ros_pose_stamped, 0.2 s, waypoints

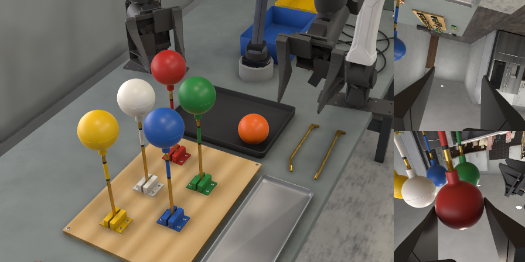R 434 -72 259, 73 69 0, -69 73 0, 75. L 501 233 270, 91 -13 -40, 14 99 -1, 75. Camera 1339 392 842, -73 -32 -60, -37 93 -4
right_pose: {position: {x: 0.4342, y: -0.0717, z: 0.2586}, orientation: {x: -0.261, y: 0.657, z: 0.262, w: 0.658}}
right_gripper: {position: 0.0750}
left_pose: {position: {x: 0.5008, y: 0.2330, z: 0.2697}, orientation: {x: 0.053, y: 0.834, z: -0.042, w: 0.548}}
left_gripper: {position: 0.0750}

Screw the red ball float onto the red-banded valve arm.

right_pose: {position: {x: 0.4477, y: -0.0590, z: 0.2582}, orientation: {x: -0.259, y: 0.657, z: 0.260, w: 0.658}}
left_pose: {position: {x: 0.5008, y: 0.2328, z: 0.2695}, orientation: {x: 0.054, y: 0.834, z: -0.043, w: 0.547}}
left_gripper: {position: 0.0747}
